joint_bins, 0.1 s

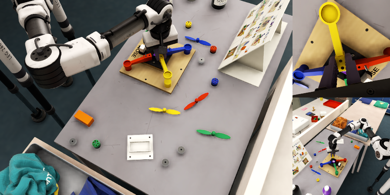R joints 45 100 -91 117 99 -84 116, 664 104 95, 0 0 -100, -70 -71 0, 16. Torso joints 538. Base. Camera 965 -440 896, -29 40 -87, 87 48 -7

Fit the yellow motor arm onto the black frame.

128 128 127 128 127 128 128 0 128 128 128 128
